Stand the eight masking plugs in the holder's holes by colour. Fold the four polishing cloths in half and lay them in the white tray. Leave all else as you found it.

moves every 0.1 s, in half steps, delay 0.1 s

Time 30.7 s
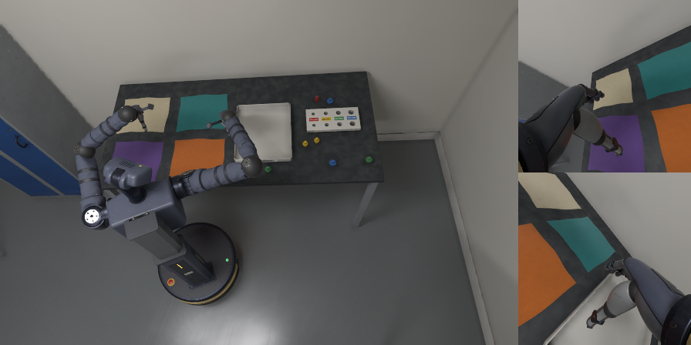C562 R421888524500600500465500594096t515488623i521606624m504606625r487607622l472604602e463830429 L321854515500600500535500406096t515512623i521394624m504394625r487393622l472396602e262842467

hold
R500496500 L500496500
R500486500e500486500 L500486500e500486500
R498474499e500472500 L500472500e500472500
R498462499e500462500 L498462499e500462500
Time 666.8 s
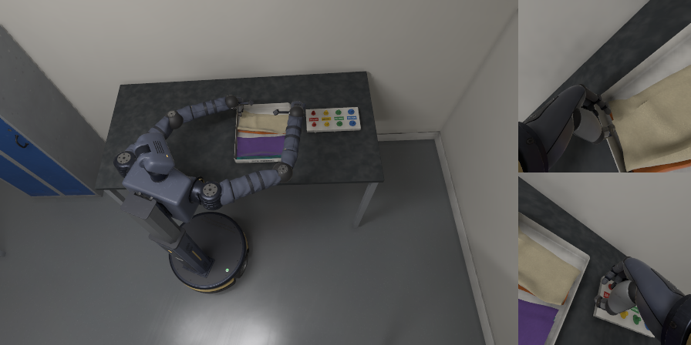C562 R513896542501599511511489599015t515526624i515567625m506544574r490540566l479539560e494858435 L435920571500600490494490401012t516476624i521442625m507457575r490460566l479461559e359864519

L503522515494494501500
L501520508494494501500
L500518503
L499516502
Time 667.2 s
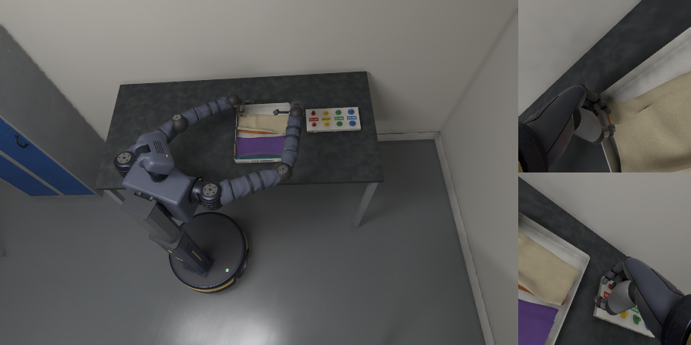C562 R513896542501599511511489599015t515526624i515567625m506544574r490540566l479539560e494858435 L435925573500599486498486401012t516476624i521442625m507457575r490460566l479461559e365865514

L500516500
L499514502
L500510500
hold
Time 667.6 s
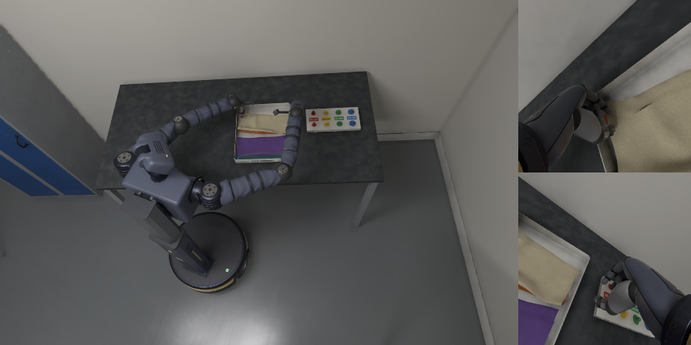C562 R513896542501599511511489599015t515526624i515567625m506544574r490540566l479539560e494858435 L435928573500599486498486401012t516476624i521442625m507457575r490460566l479461559e365867513

L500502500
hold
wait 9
L500502500
L500504500
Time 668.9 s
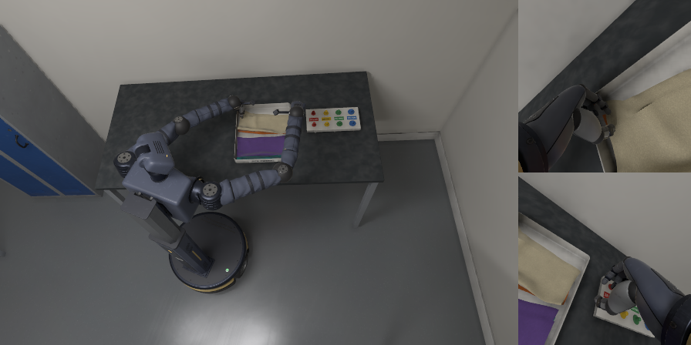C562 R513896542501599511511489599015t515526624i515567625m506544574r490540566l479539560e494858435 L435928573500599486498486401012t516476624i521442625m507457575r490460566l479461559e366867513

L498504499
L498504499
L500504500
hold
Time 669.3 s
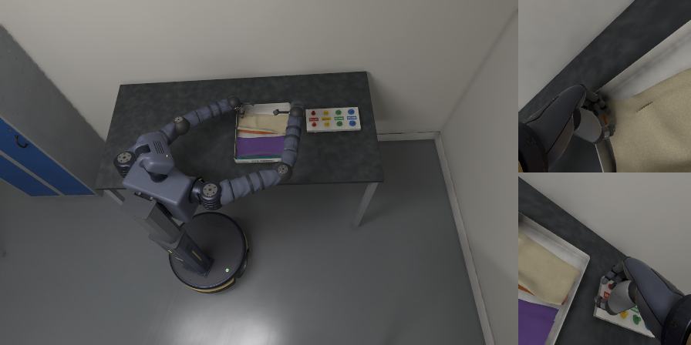C562 R513896542501599511511489599015t515526624i515567625m506544574r490540566l479539560e494858435 L435929573500599486498486401011t516476624i521443625m507457575r490460566l479461559e366867513

hold
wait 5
Lt500496500
Lt500494502
hold
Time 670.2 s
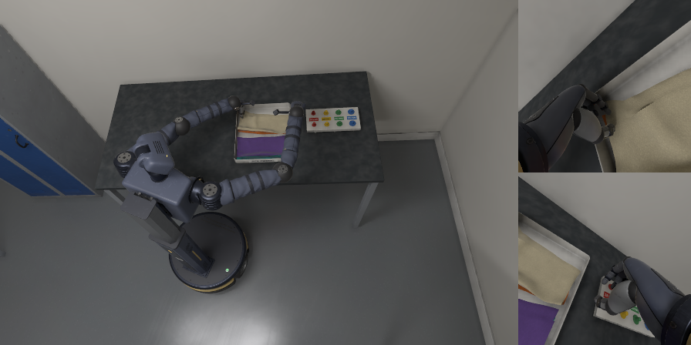C562 R513896542501599511511489599015t515526624i515567625m506544574r490540566l479539560e494858435 L435929573500599486498486401008t516473625i521443625m507457575r490460566l479461559e366867513

Lt500492501
Lt501489499
hold
hold
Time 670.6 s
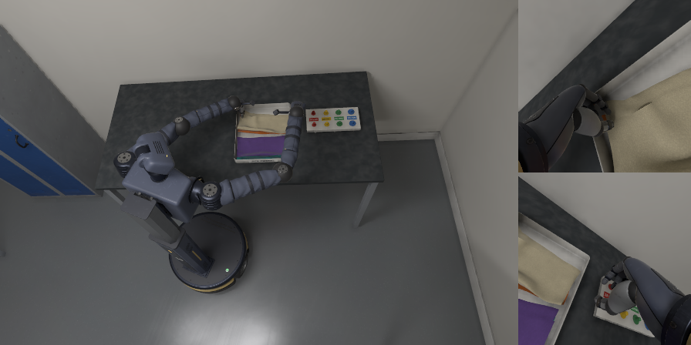C562 R513896542501599511511489599015t515526624i515567625m506544574r490540566l479539560e494858435 L435929573500599486498486401000t516464625i521443625m507457575r490460566l479461559e366867513

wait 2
L500500500
L500498500
L498494499
L498492499
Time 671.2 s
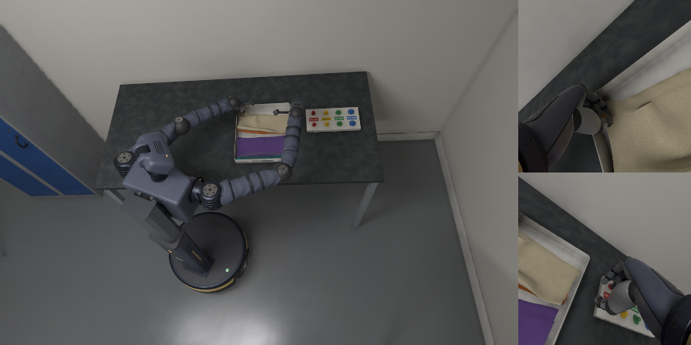C562 R513896542501599511511489599015t515526624i515567625m506544574r490540566l479539560e494858435 L435928573500599486498486401000t517461625i521442625m507457575r490460566l479461559e365867513

L500490500
L500492500
L500494503
L501494506
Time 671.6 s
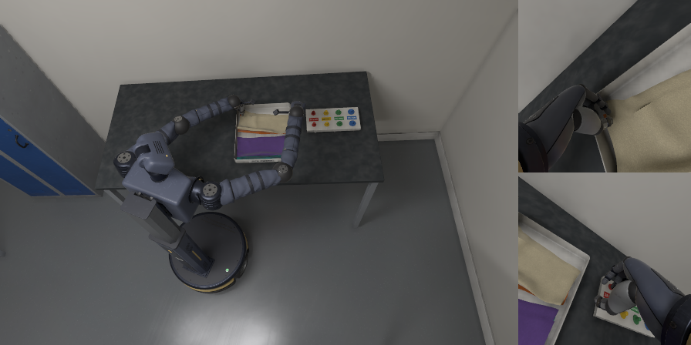C562 R513896542501599511511489599015t515526624i515567625m506544574r490540566l479539560e494858435 L435927573500599486498486401000t517461625i521442625m507457575r490460566l479461559e366866513

L501494511
L501496514
L498500512
L499500507
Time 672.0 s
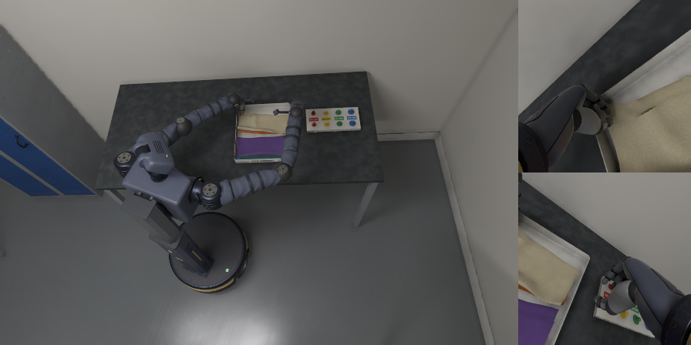C562 R513896542501599511511489599015t515526624i515567625m506544574r490540566l479539560e494858435 L435926576500599486498486401000t517461625i521442625m507457575r490460566l479461559e370865509

L499498504
hold
hold
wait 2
Lt500507500
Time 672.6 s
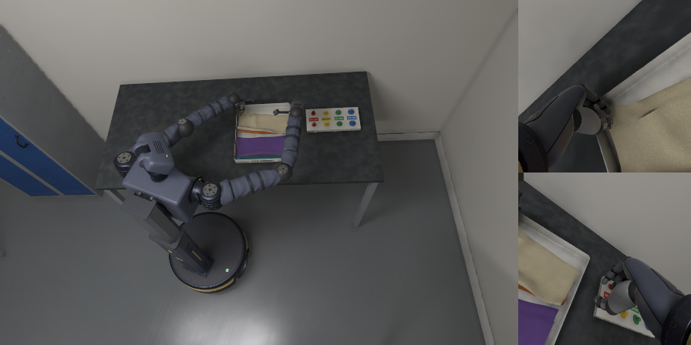C562 R513896542501599511511489599015t515526624i515567625m506544574r490540566l479539560e494858435 L435926576500599486498486401000t517461625i521442625m507457575r490460566l479461559e372864508

hold
Lt500508499
Lt499510500
hold
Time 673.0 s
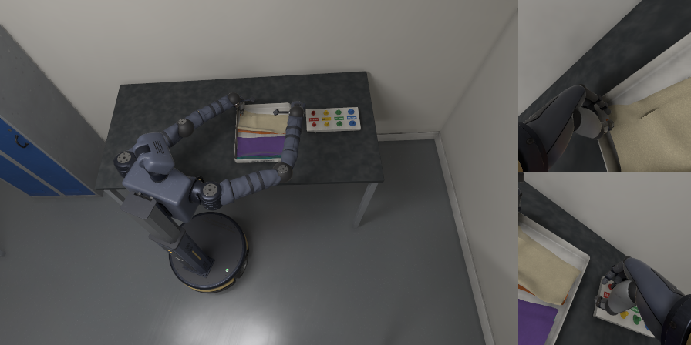C562 R513896542501599511511489599015t515526624i515567625m506544574r490540566l479539560e494858435 L435926576500599486498486401008t516472624i521442625m507457575r490460566l479461559e372864508

Lt499506500
hold
hold
hold
hold
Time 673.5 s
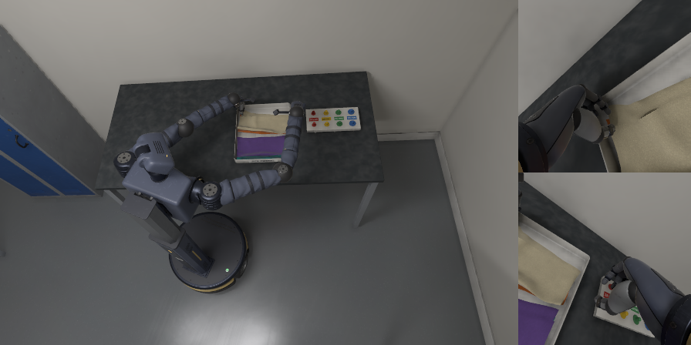C562 R513896542501599511511489599015t515526624i515567625m506544574r490540566l479539560e494858435 L435926576500599486498486401011t516476624i521442625m507457575r490460566l479461559e372864508

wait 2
Lt500497500i499496500
hold
Lt500497500i499496500
Li500496500
Li500496500
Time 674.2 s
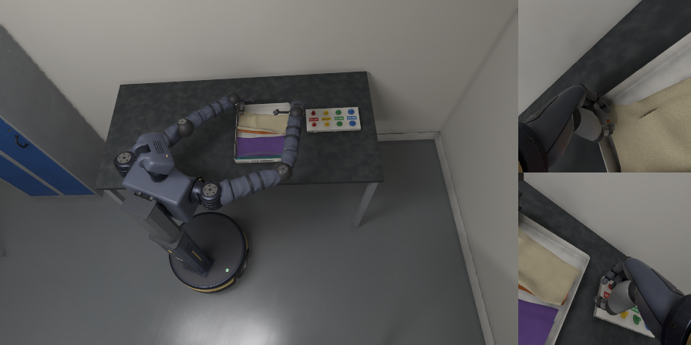C562 R513896542501599511511489599015t515526624i515567625m506544574r490540566l479539560e494858435 L435926576500599486498486401011t516473624i520438625m507457575r490460566l479461559e372864508

Li501495500
Li501494500
hold
Li500494500
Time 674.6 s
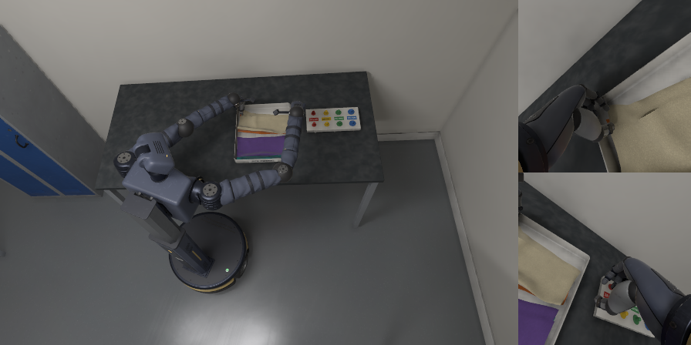C562 R513896541501599511511489599015t515526624i515567625m506544574r490540566l479539560e494858435 L435926576500599486498486401013t516473624i521433625m507457575r490460566l479461559e372864508

Li500492501
Li500491501
Li500491501
Li500493501
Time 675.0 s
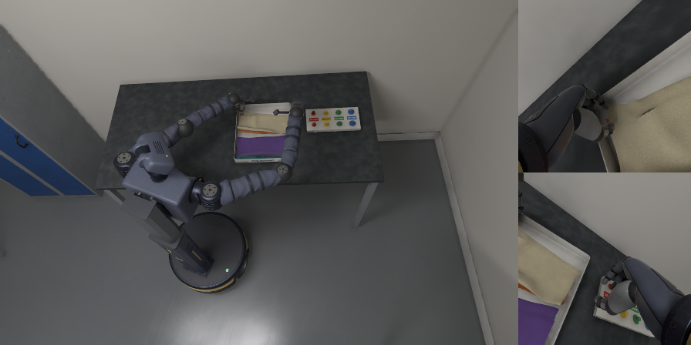C562 R513896541501599511511489599015t515526624i515567625m506544574r490540566l479539560e494858435 L436926576500599486498486401015t516473624i521428626m507457575r490460566l479461559e372864508

Li500496501
Li500500501
L498502499i500504499
L500504497i500505499
L502504491502500501500
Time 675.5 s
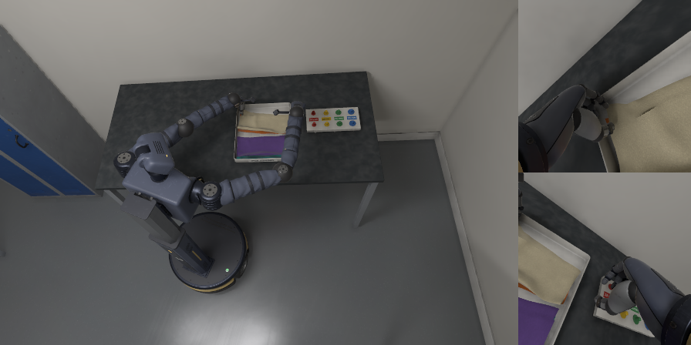C562 R513896542501599511511489599015t515526624i515567625m506544574r490540566l479539560e494858435 L436927576500599486498486401015t516473624i521429626m507457575r490460566l479461559e371865508

L500502487503500500500i501502500e468500533
L498504490503500500500
L497506495503500500500
L500506497
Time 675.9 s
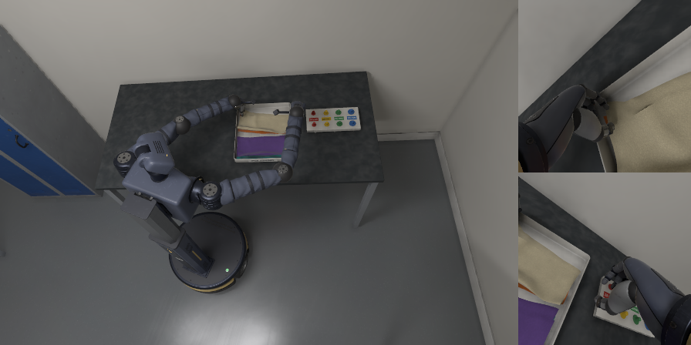C562 R512896542501599511511489599015t515526624i515567625m506544574r490540566l479539560e494858435 L436927574500599488498488401014t516473624i522431626m507457575r490460566l479461559e366865513

L501504498
L501504498
L500504500
L500504500
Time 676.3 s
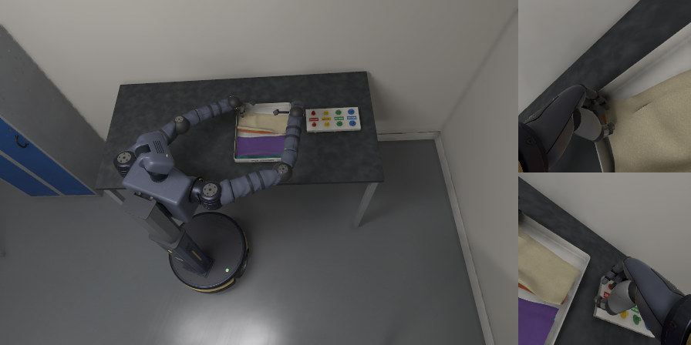C562 R513896542501599511511489599015t515526624i515567625m506544574r490540566l479539560e494858435 L436928574500599489498489401014t516473624i522431626m507457575r490460566l479461559e366866513

L500504500
L500504500
L498504499
hold
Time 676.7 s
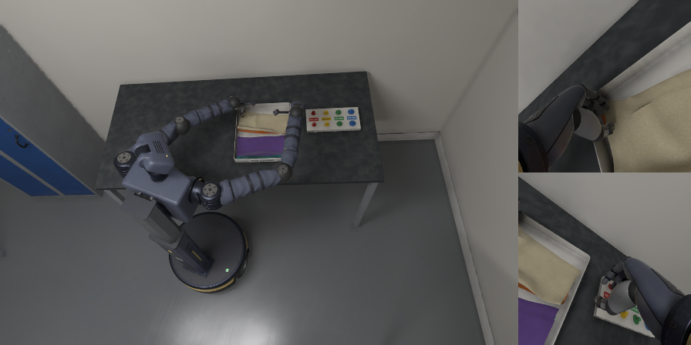C562 R513896542501599511511489599015t515526624i515567625m506544574r490540566l479539560e494858435 L436929574500599489498489401013t516473624i522432625m507457575r490460566l479461559e366866513

hold
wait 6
Lt501492500
Lt501490500
Lt501490500
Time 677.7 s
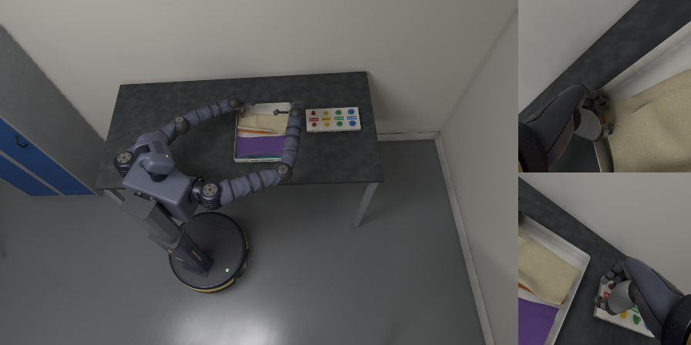C562 R513896542501599511511489599015t515526624i515567625m506544574r490540566l479539560e494858435 L436929574500599489498489401010t516469624i522432625m507457575r490460566l479461559e366866513

Lt501490499
hold
hold
hold
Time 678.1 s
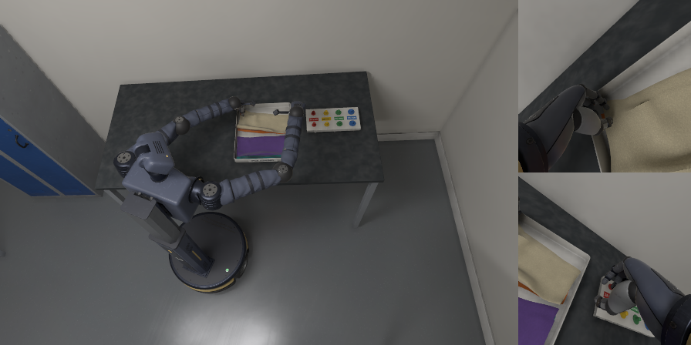C562 R513896542501599511511489599015t515526624i515567625m506544574r490540566l479539560e494858435 L436929574500599489498489401000t517458624i522432625m507457575r490460566l479461559e366866513

hold
hold
Li500504501
hold
Li500504500
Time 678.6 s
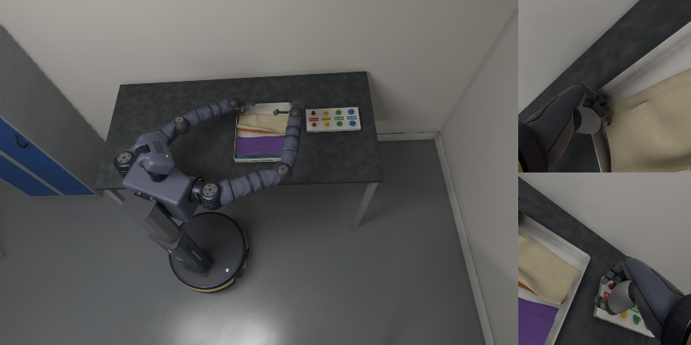C562 R513896542501599511511489599015t515526624i515567625m506544574r490540566l479539560e494858435 L436929574500599489498489401000t517458624i522435626m507457575r490460566l479461559e366866513

Li499505500
Li499506500
Li499505500
Li500503499
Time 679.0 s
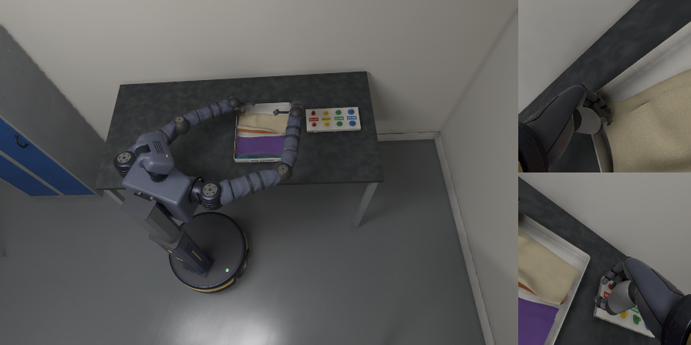C562 R513896542501599511511489599015t515526624i515567625m506544574r490540566l479539560e494858435 L436929574500599489498489401000t517458624i521442626m507457575r490460566l479461559e366866513

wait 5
L500500500
L500498500
L500494500
L500490500
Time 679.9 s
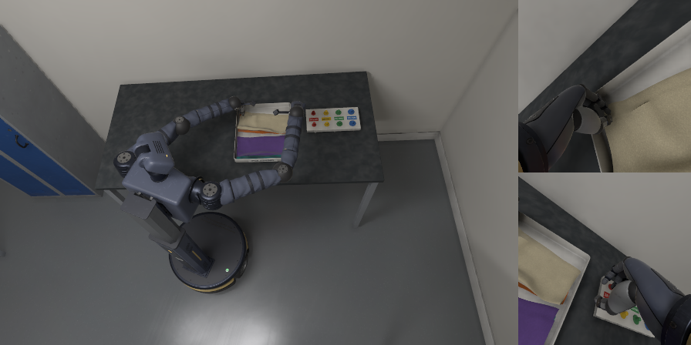C562 R513896542501599511511489599015t515526624i515567625m506544574r490540566l479539560e494858435 L436929574500599489498489401000t517458624i521442625m507457575r490460566l479461559e366866513

L500486500
L499486502
L499484502
L500482500
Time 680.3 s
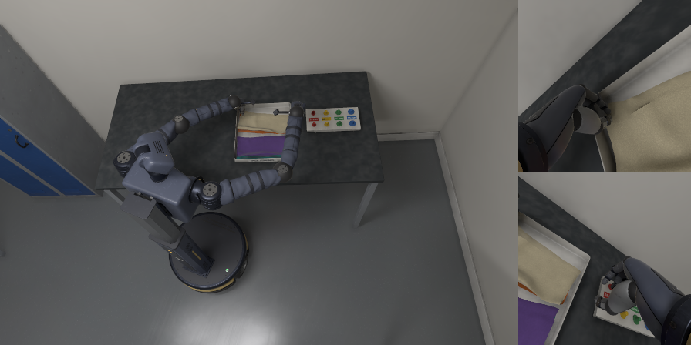C562 R513896542501599511511489599015t515526624i515567625m506544574r490540566l479539560e494858435 L436926574500599489498489401000t517458624i521442625m507457575r490460566l479461559e365864514

L498478499
L498474499
L499472502
L500476500
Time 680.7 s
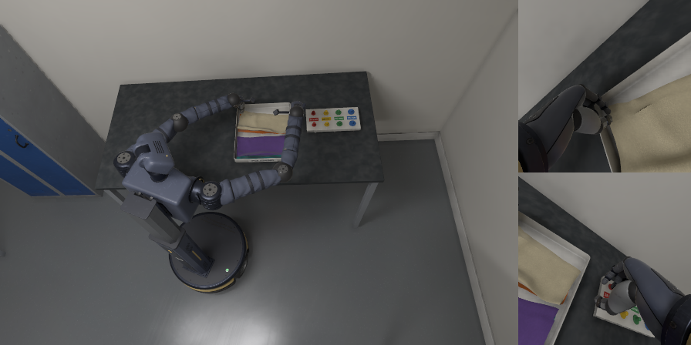C562 R513896542501599511511489599015t515526624i515567625m506544574r490540566l479539560e494858435 L436920574500599489498489401000t517458624i521442625m507457575r490460566l479461559e364862515

L500484500
L500492500
hold
hold
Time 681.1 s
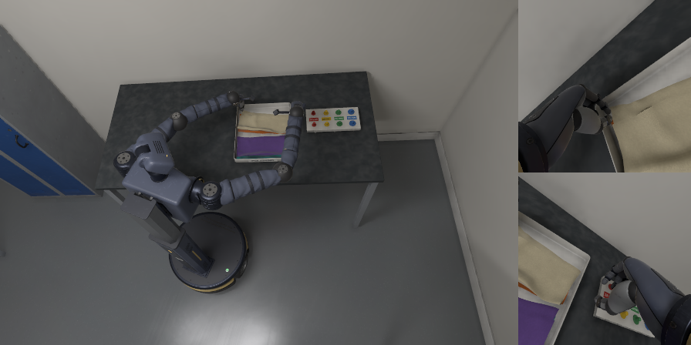C562 R513896542501599511511489599015t515526624i515567625m506544574r490540566l479539560e494858435 L436918574500599489498489401000t517458624i521442625m507457575r490460566l479461559e364861516

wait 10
Lt499510501
Lt500511501
Lt499513501
Lt498514501
Lt498515500
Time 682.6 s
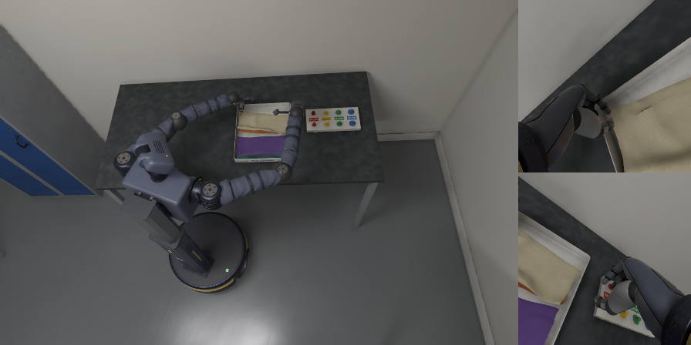C562 R513896542501599511511489599015t515526624i515567625m506544574r490540566l479539560e494858435 L436918574500599489498489401007t516472625i521442625m507457575r490460566l479461559e364861516

Lt498515500
Lt498512499
Lt499507499
hold
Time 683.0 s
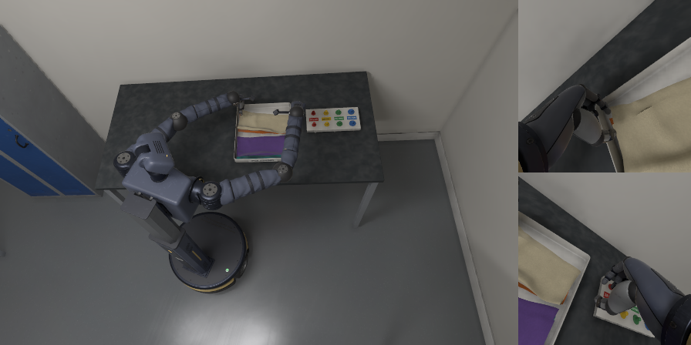C562 R513896542501599511511489599015t515526624i515567625m506544574r490540566l479539560e494858435 L436918574500599489498489401023t514487624i521442625m507457575r490460566l479461559e364861516

hold
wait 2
L499506502
L499512507
L500518510
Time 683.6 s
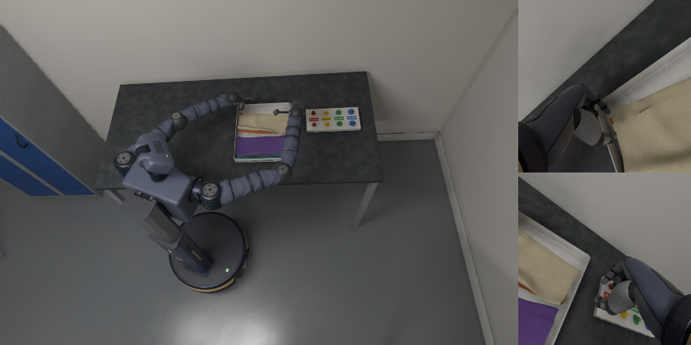C562 R513896542501599511511489599015t515526624i515567625m506544574r490540566l479539560e494858435 L436919574500599489498489401024t514488624i521442625m507457575r490460566l479461559e365861515

L500522510
L500524510
L501520508503500500500
L501516506
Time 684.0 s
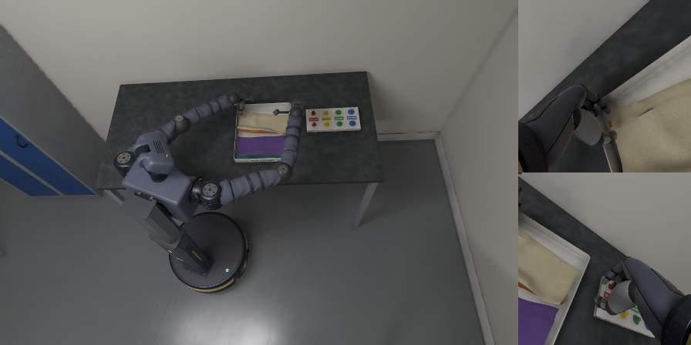C562 R513896542501599511511489599015t515526624i515567625m506544574r490540566l479539560e494858435 L436924577500599489498489401024t514488624i521442625m507457575r490460566l479461559e369864511

L499516504
L499514502
L500512500
L500508500
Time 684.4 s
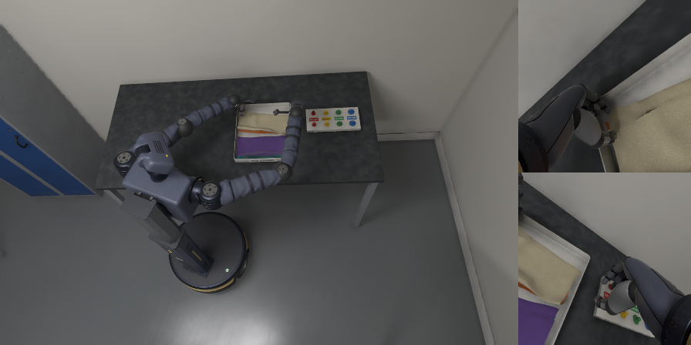C562 R513896542501599511511489599015t515526624i515567625m506544574r490540566l479539560e494858435 L436927577500599490498490401024t514488624i521442625m507457575r490460566l479461559e372865508

L501508498
L500506500
L500504500
hold
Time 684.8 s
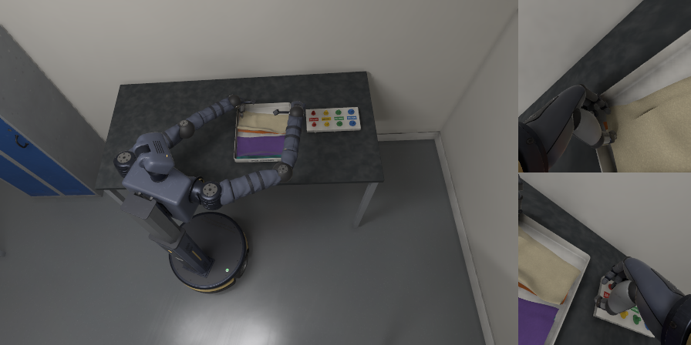C562 R513896542501599511511489599015t515526624i515567625m506544574r490540566l479539560e494858435 L436929577500599490498490401024t514488624i521442625m507457575r490460566l479461559e374866506

hold
L500504500e492500506
Le488502511
L496502502e492502506
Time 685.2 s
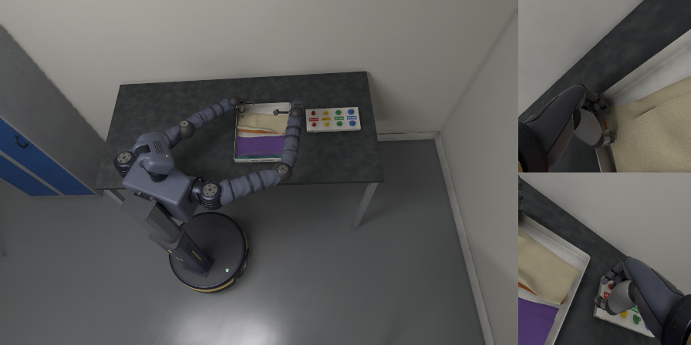C562 R513896541501599511511489599015t515526624i515567625m506544574r490540566l479539560e494858435 L436929577500600491498491400024t514488624i521442625m507457574r490460566l479461559e373866507

hold
hold
hold
hold
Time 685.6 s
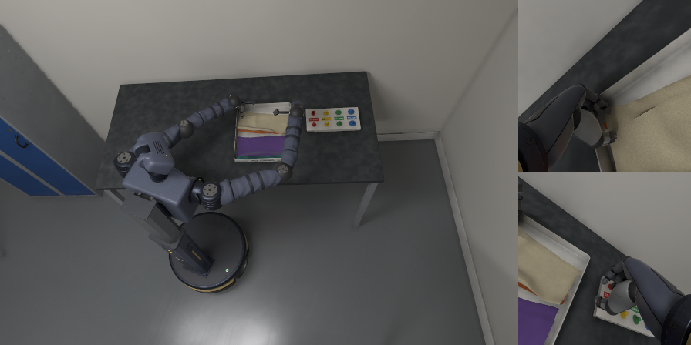C562 R513896541501599511511489599015t515526624i515567625m506544574r490540566l479539560e494858435 L436929577500600490498490400023t514488624i521442625m507457574r490460566l479461559e372866507

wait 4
L502500501500504500500
L503500503500508500500
L503498503501514498500
L504500501501516498500
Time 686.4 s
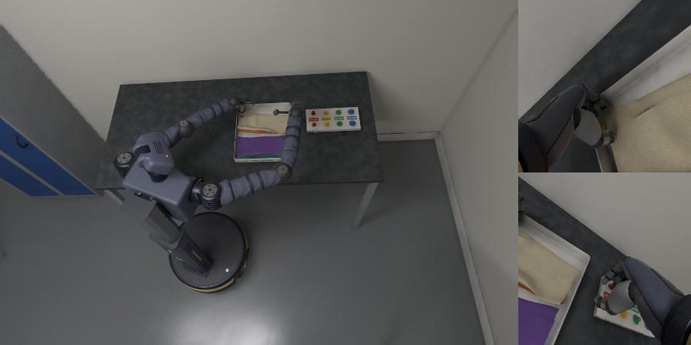C562 R513896541501599511511489599015t515526624i515567625m506544574r490540566l479539560e494858435 L436929577499600491492491401024t514488624i521442625m507457574r490460566l479461559e369866510

hold
L501502498
L501504498
L501506498500502500500
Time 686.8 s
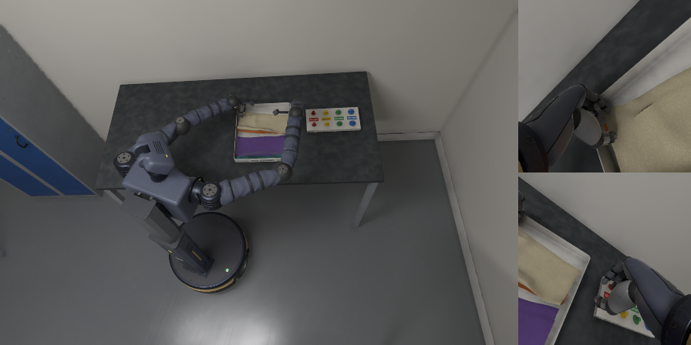C562 R513896541501599511511489599015t515526624i515567625m506544574r490540566l479539560e494858435 L436929577499600492488492401024t514488624i521442625m507457574r490460566l479461559e367866512

L500508500
hold
L500508500
hold
